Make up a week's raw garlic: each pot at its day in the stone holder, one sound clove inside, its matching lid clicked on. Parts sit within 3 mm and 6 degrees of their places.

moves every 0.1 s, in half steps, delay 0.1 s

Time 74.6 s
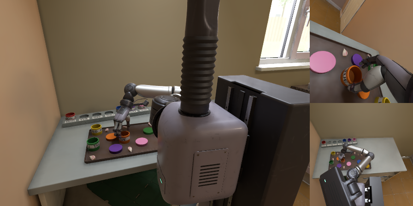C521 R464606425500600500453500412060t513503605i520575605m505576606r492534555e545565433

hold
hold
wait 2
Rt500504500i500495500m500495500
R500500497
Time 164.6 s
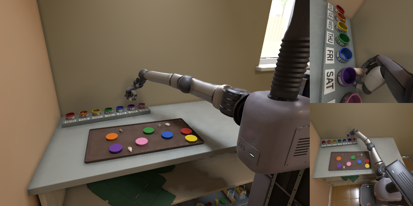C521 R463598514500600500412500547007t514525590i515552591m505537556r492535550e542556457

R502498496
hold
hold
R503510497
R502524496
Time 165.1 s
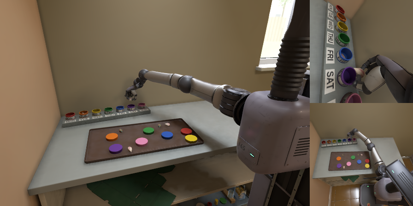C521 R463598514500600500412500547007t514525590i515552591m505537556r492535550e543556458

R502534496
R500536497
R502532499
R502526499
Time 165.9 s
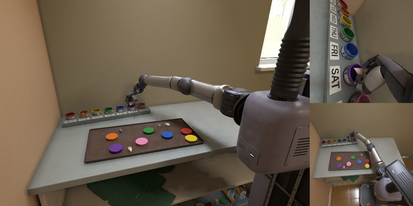C521 R463606514500600500412500547007t514525590i515552591m505537556r492535550e543559458

R502498499
hold
hold
hold
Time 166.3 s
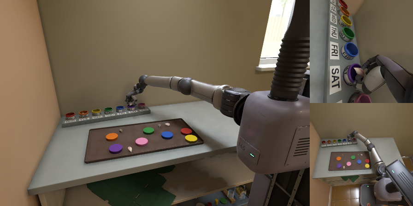C521 R463606514500600500412500547007t515525590i515552591m505537556r492535550e543559458

R502496496t500501500i500499500
Rt499500500i500499500
Rt500498500i500501500
R500494497t500497500i500503500
R500482497t500495501i500504500
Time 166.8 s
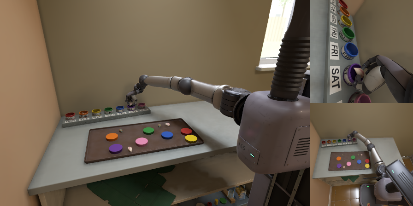C521 R463606514500600500412500547008t514524590i515552591m505537556r492535550e543559458

R502468496t500496500i500504500
R506448492500496500500i499504500m500499503r500499502
R515434487500492500500m500499504r500499504
R533436471500478500500m500500505r500499504
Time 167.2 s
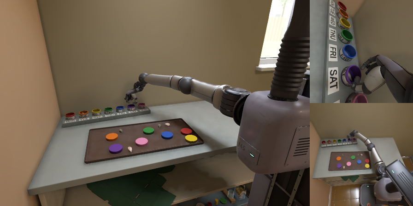C521 R463602513500600500412500547015t514520590i515557591m505537556r492534550e543557458

R549448455500466500500i500501500m500500504r500500503
R564468442500456500500r500500502
R570484437500454500500
R572494436500452500500
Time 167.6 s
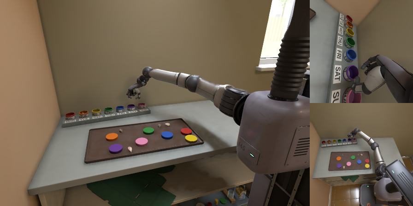C521 R470593508500600500405500532016t514519590i514559591m505537562r492534555e555557463

R570498435500450500500
R570498435499450498500
R570498435499450498500e571514504
R570498435499450498500e565512501
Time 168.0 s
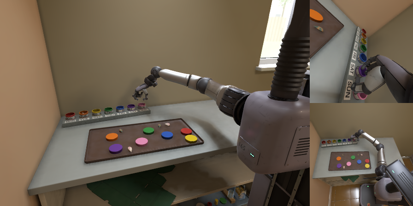C521 R481592498500600501400500505016t514519590i514559591m505537562r492534555e570561466

R572500433499450498500e566510498
R570500435499448498500e560514495
R570500435499448498500
R570500435497450500500
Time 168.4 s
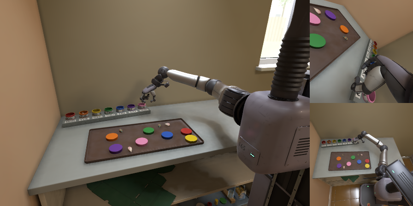C521 R493592487500600501403500477016t514519590i514559591m505537562r492534555e582563465

R570500435497450500500
R572500436499450498500
R569502436500450500500
R569514436500450500500
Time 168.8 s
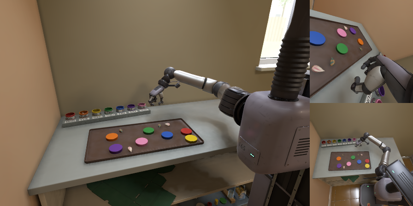C521 R505593477500600500413500451016t514519590i514559591m505537562r492534555e590566464

R566532438500452500500
R556554449499460498500
R542570460499470498500
R524568475499482498500
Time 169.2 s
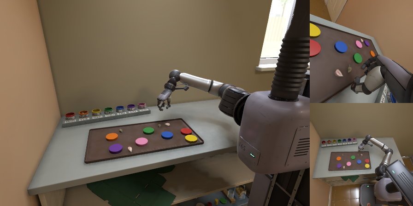C521 R516597467500600501430500429016t514519590i514559591m505537562r492534555e598569461

R511554486
R503532495
hold
hold
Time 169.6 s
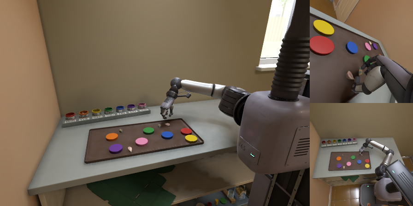C521 R519607464500600500435500424016t514519590i514559591m505537562r492534555e601570460

R500500497
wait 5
R497500500
R496500498
hold
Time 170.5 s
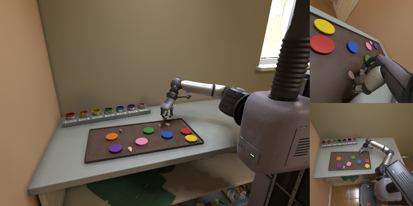C521 R519607464500600500435500424016t514519590i514559591m505537562r492534555e601571460

hold
R499498498
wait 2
R499514498500502500500
R499530498500504500500
R499542498498506501500
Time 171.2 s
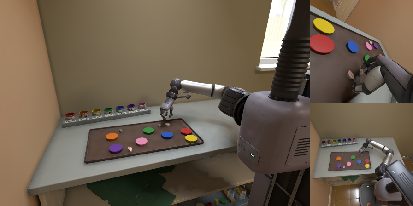C521 R519608464500600500435500424016t514519590i514559591m505537562r492534555e601570460

R499544498498506501500e503518495
R499538496e502514496
R499530496
R500524497
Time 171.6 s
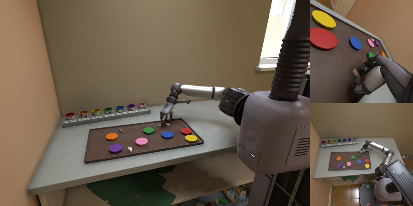C521 R519615464500600499433499426016t514519590i514559591m505537562r492534555e602573459

R499520498
hold
R499506498
hold
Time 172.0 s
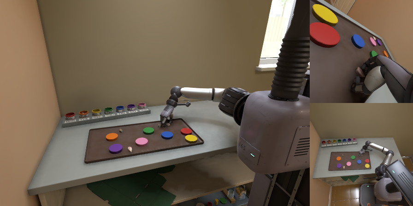C521 R519619464500600499433499426016t514519590i514559591m505537562r492534555e602573459

hold
Rt500505501i500496501
R499500498
Rt500504500
R500500500t500503500i501495500
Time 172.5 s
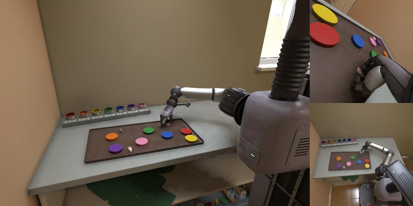C521 R519618464499600499433499426012t514522591i514557592m505537562r492534555e602573459

Ri501495500
Rt500499500i501495500
Rt499496500i500495500
Rt500500499i500499499
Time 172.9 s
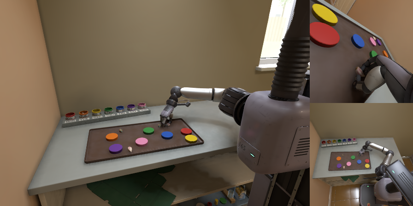C521 R519618464500600499433499426008t514524591i515552592m505537562r492534555e602573459

R499498498t500503499i500499499m500500498r500500498
R499494498i500499499m500500497
R499482498i500498499r500500497
R499468496m500500497
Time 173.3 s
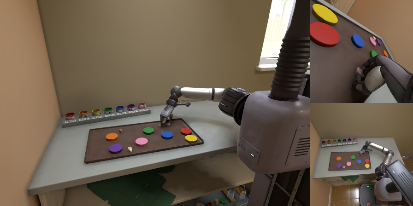C521 R519618464500600499433499426007t514524590i515551591m506537560r492534554e602573459

R499448498r500501498
R496428501502502499500
R487408516502510499500i500497499
R474400532500520500500
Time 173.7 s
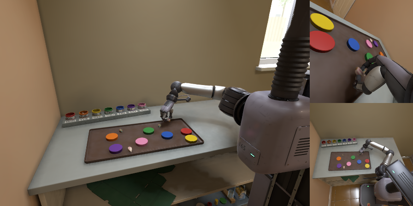C521 R519611464500600500433499426007t514525590i515551591m506537557r492534551e602571459

R459416554500532500500
R446442570500540500500
R439468581500546500500
R436486583500548500500
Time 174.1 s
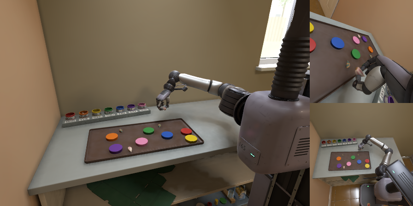C521 R512597474500600500420500440006t514525590i515551591m506537557r492535551e597568462

R436494586501550502500
R436498586503550500500
R436500586503550500500t500502499
R436500586502548499500t500503499m500500499r500500499
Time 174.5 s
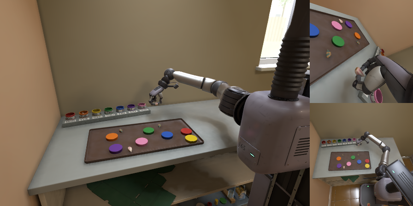C521 R503595486500600499408499461006t514525590i515551591m506537557r492535551e588564465

R434500587501548502500i500497499
R434500587503550500500
R436500586503550500500
R438500585503550500500
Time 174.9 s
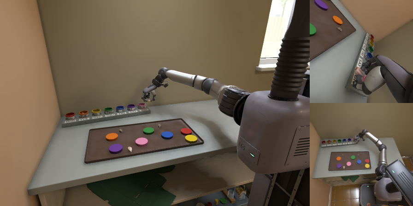C521 R491595503500600499400500491006t514525590i515551591m506537556r492535550e576561466

R442502578503544500500
R449506567503538500500
R464508550503530500500
R475510533503520500500
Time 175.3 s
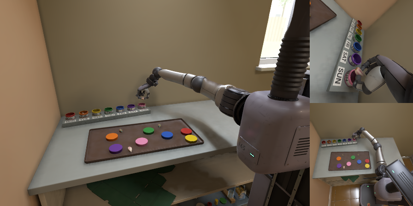C521 R481596515500600499401500515006t514525590i515551591m506537556r492535550e561558464

R488508517502512499500t500502499r500501499
R495504507
Rr500500501
R502498499501500502500
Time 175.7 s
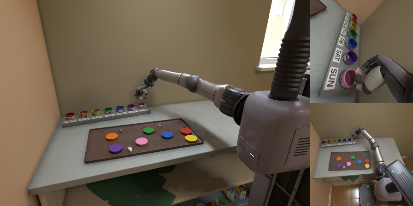C521 R479598519500600500403500522006t514525590i515551591m506537556r492535550e553557462

Rm500500501
hold
R500498497
hold
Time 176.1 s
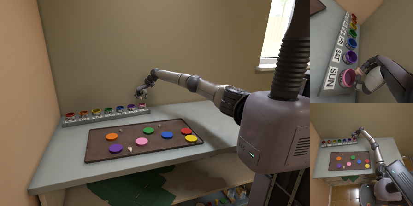C521 R479598519500600500403500522006t514525590i515551591m506537557r492535551e554557462

hold
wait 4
R502498496
R503496495
hold
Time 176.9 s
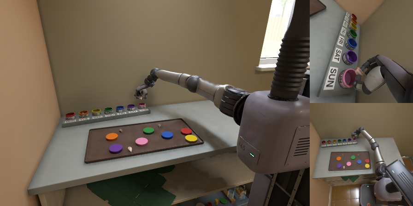C521 R479598519500600500403500522006t514525590i515551591m506537557r492535551e553557462

hold
hold
hold
R502512499
R502524499
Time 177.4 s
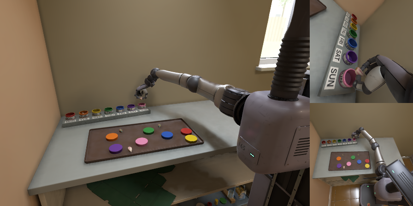C521 R479597519500600500403500522006t514525590i515551591m506537557r492535551e554557462

R502536499499500498500
R502536499
R502532496
R503526497
